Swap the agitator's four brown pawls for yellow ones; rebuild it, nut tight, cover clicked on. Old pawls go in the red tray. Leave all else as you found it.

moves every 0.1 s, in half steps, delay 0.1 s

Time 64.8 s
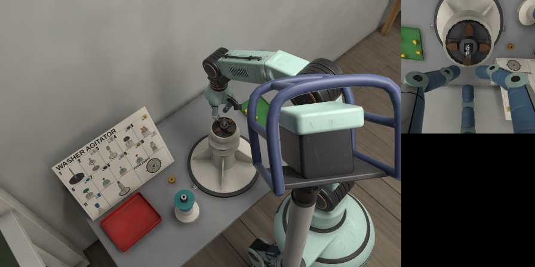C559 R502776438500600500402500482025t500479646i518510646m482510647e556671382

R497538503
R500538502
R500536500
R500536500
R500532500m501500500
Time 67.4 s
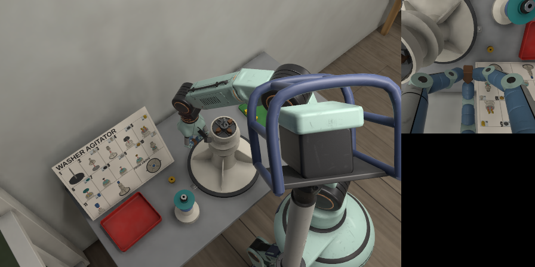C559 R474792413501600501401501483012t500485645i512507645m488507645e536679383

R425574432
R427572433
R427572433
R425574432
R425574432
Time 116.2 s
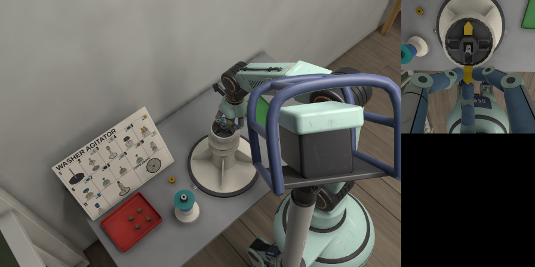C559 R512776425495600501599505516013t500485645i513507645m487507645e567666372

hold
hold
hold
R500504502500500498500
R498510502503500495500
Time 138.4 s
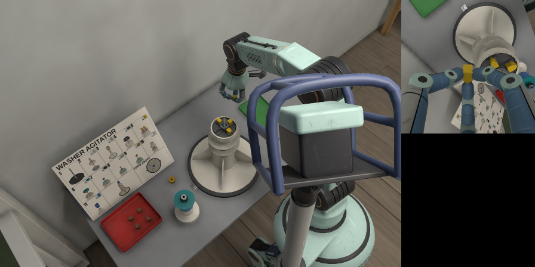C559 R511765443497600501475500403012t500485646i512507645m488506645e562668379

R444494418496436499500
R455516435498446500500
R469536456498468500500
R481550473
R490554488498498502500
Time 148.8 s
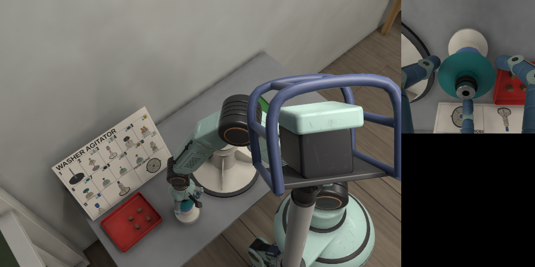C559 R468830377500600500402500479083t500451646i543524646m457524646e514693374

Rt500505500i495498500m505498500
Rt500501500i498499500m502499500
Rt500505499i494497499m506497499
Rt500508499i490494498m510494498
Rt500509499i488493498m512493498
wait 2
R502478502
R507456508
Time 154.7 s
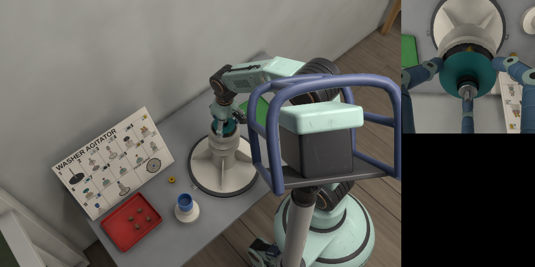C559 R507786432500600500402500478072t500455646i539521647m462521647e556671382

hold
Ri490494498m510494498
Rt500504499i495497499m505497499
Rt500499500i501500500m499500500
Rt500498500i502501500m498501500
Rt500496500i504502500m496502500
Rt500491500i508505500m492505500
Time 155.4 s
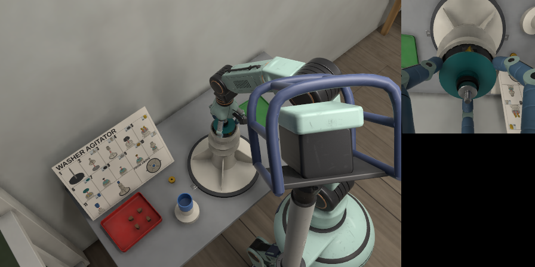C559 R507786432500600500402500478077t500453646i541522647m459523647e556671382

Rt500493500
Ri504503500m496503500
hold
R500486500
R500464500
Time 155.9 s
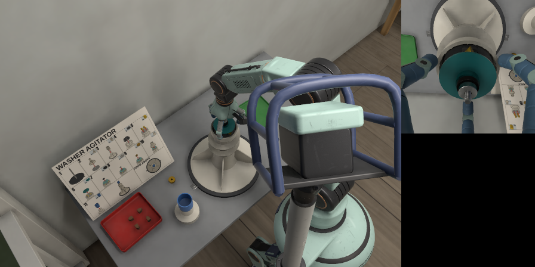C559 R507785432500600500402500479092t500446646i547526647m453527647e557670382

R498436500
R493414496t500502500i499500500m501500500
R464418488500484498500t500512500i490494500m510494500
R426446474500462498500t500512500
R405494467498448500500t500512500i490494500m510494500
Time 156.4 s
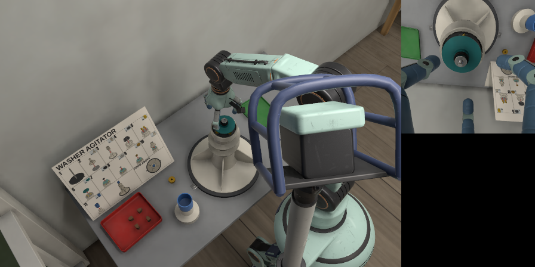C559 R498767429500600501406500465075t500455647i540523647m460523647e560669377

R405540467498440500500t500512500i489494500m511494500
R418574472500440500500t500512500i489494500m511494500
R436596476500442502500t500511500i489494500m511494500
R445608480500444502500t500503500i496498499m504498499
R449612481500444502500t500506498i491495497m508495497
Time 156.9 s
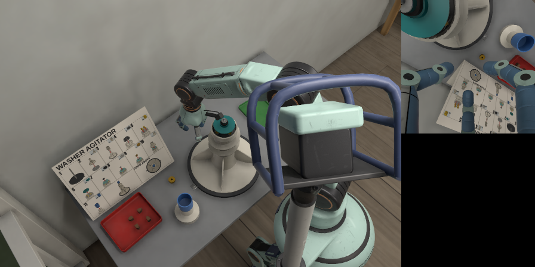C559 R476789421501600500442500418044t500470646i526515646m474515646e541677384

R449612481500444502500t500502499i497499499m502499499
R449610481500446502500t500505499i494497499m506497499
R447612480502444502500t500499501i500500501m500500501
R449612481502444502500t500503500i496498499m504498499
R449612481500446502500t500498501i503501501m498501501
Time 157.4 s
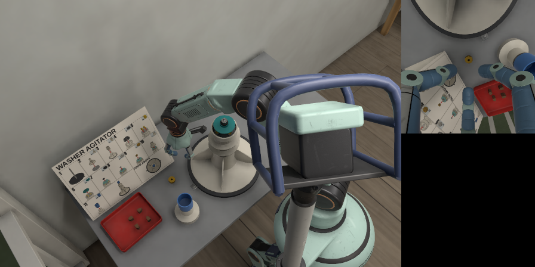C559 R464816416501600500486500401035t500474646i521512646m478513645e521693390

R449610483500446502500t500499501m498501501
R454604484502448502500
R464596486502454502500
R473586490502468502500
R485576495502484502500
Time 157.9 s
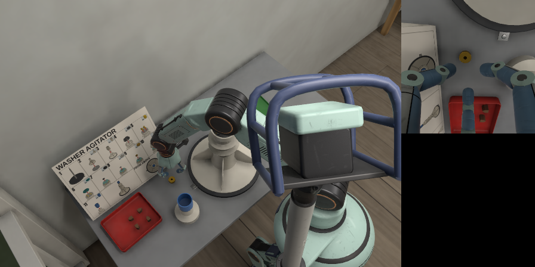C559 R452845412500600500530500405038t500473647i524513646m477514646e505713392

R492562498
R496554499
R500536500
R502516500
hold
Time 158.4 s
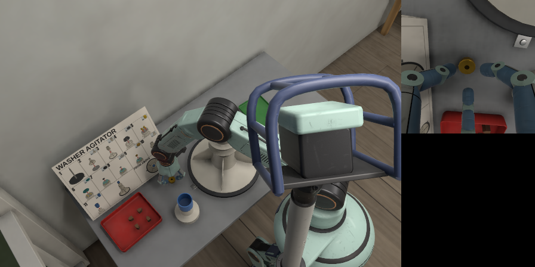C559 R451855412500600500531500405039t500473647i524513646m477514646e501722394

hold
R500502500
R498516500
R498528502
R500530502
R500524502
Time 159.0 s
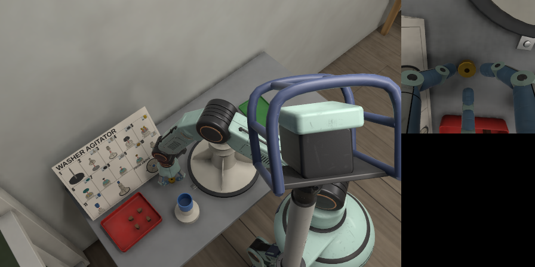C559 R451860412500600500531500405039t500473647i524513646m477514646e500726394

R500522500
R500518500t500501500i499500500
R500512500t500506498i494497498m506497498
Rt500505500i496498500m503498500
Rt500505500m503498500
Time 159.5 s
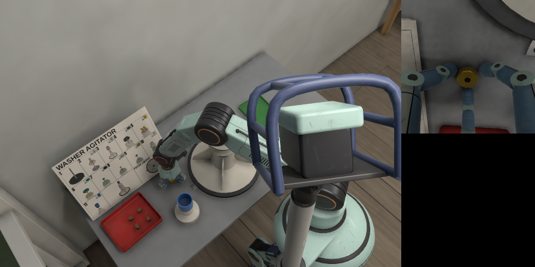C559 R451864412500600500531500405031t500477646i520512645m480512645e499729395

R500500500t500503501i498499501m502499501
Rt500504501i497498501m503498501
Rt500503500i496498500m503498500
Rt500502499i499499499m501499499
Rt500507496i491495495m508495495
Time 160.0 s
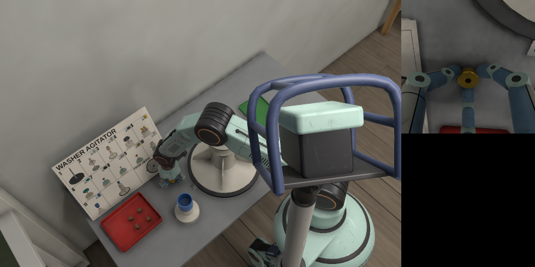C559 R451864412500600500531500405026t500480647i519511647m481511647e499729395

Rt500513494i485491492m515491492
Rt500516492i481489489m519489489
Rt500513494i484490492m515491492
Rt500511495i488492494m512493495
hold
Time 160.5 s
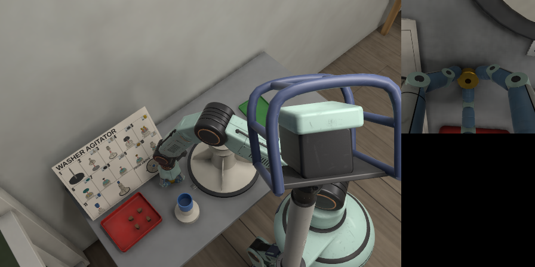C559 R451864412500600500531500405023t500481646i517510646m483510645e499729395

hold
R502476500m512492494
R506450501
R517426506500498500500
R528406510498494498500
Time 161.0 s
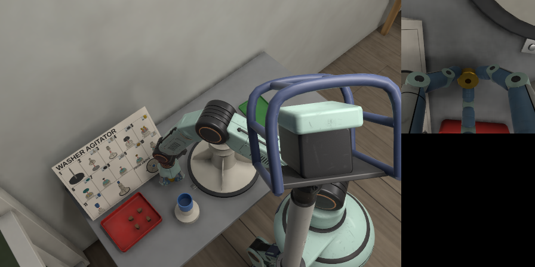C559 R453854413499600500531501405023t500481646i517510646m483510646e502720394

R534392512498494498500t500512495i487491493m513491493
R538386512500494500500t500513494i485490492m515490492
R540384515500492500500t500515493i483489490m517489490
R540382515498492498500t500516492i482488489
R540382515498492498500m517489490
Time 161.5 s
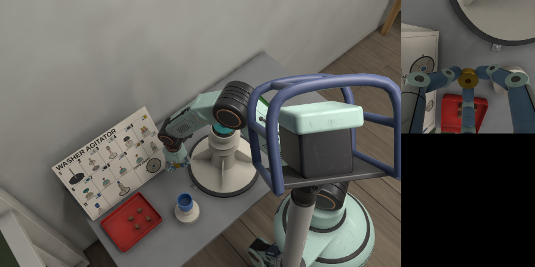C559 R463823416499600500538500407023t500481646i517510646m483510646e518696391

R540384515500492498500i483488490
R540382515500494498500
R538384514498494498500
R542386515498492498500
R547388518500492498500
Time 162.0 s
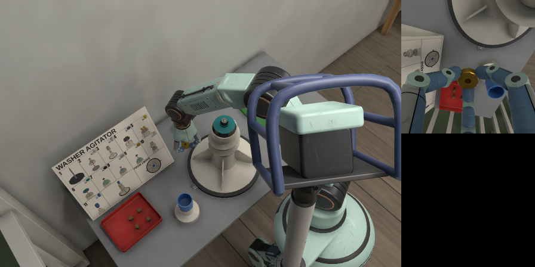C559 R472794420499600500543500410023t500481646i517510646m483510646e538679385

R564398524500492498500
R580414530500492498500
R595434535498492498500
R601454536498492498500
R587470531500494498500
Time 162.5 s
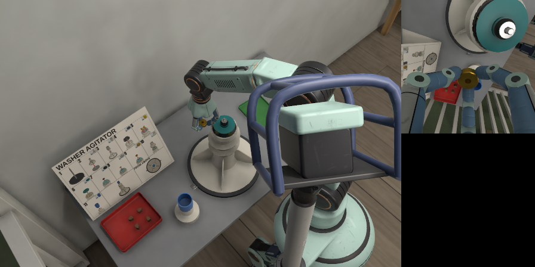C559 R496770428499600500551500414023t500481646i517510646m483510646e558669378

R568480525500496498500
R542500515
R521516509t500513494i486490492m514490492
R507516504t500512494i488491493m512491493
R502506500500500498500t500511495i489491494m511491494
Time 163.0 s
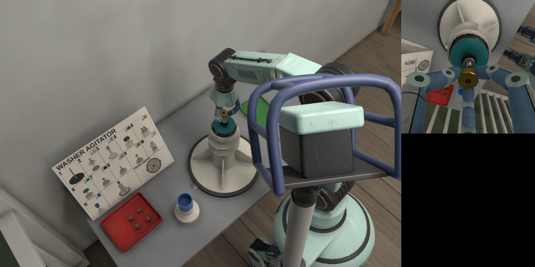C559 R507769432500600500552500415023t500481646i517510646m483510646e562668376

R500500500
Rm511492494
hold
R500504500
R500508500
R500510500
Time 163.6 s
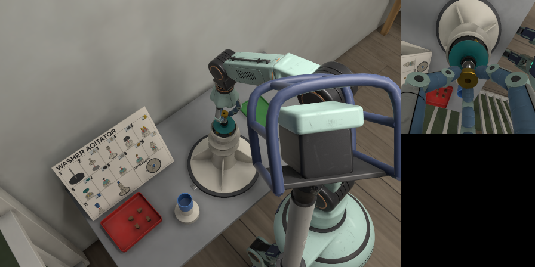C559 R507770432500600500552500415023t500480646i517510646m483510646e562668377

R500510502
R500508502
R500506500
R500506498
R500506498
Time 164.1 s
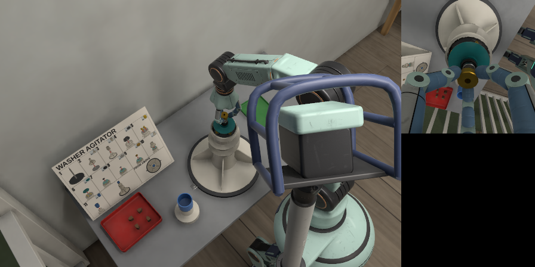C559 R507773432500600500552500415023t500480646i517510646m483510646e561668377

R500508500
R500508500
R500506500
R500506500
R500506500
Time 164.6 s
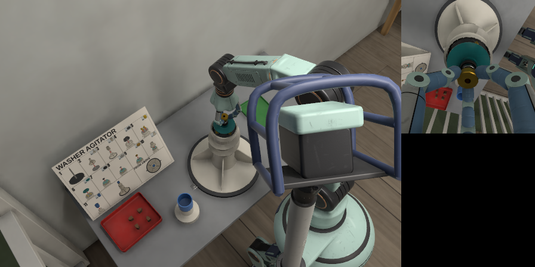C559 R507775432500600500552500415023t500480646i517510646m483510646e560669378

hold
R500500502m511491494
Rt500512494i488490493m511490493
Rt500514494i486489492m514489492
R500498502500514500500t500516493i483487490m516487490
R500498502500540500500
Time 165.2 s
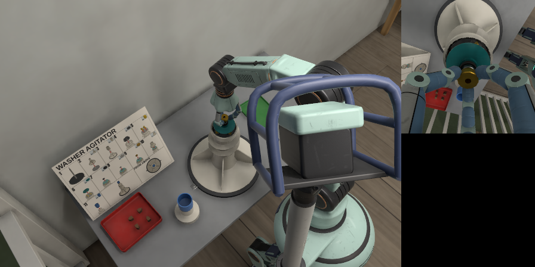C559 R507775432500600500551500414023t500481646i517510646m483510646e560669378

R500498502500572500500
R500498502500598500500t500516492
R500498502500612502500
R500498500500616502500
R500498500500618500500
